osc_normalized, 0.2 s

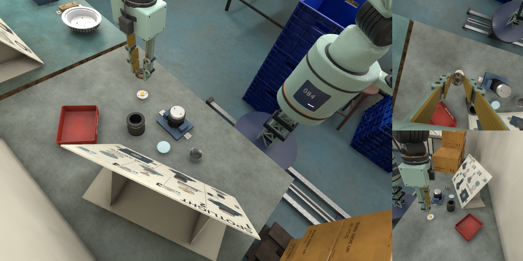R 704 -498 132, 0 0 -100, -16 99 0, 40. Base. Camera 1058 -59 678, -49 -23 -84, -66 73 19

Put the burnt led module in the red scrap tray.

[0.082, -0.004, 0.086, 0.000, 0.000, 0.000, 0.65, 0.001, -0.002, -0.001]
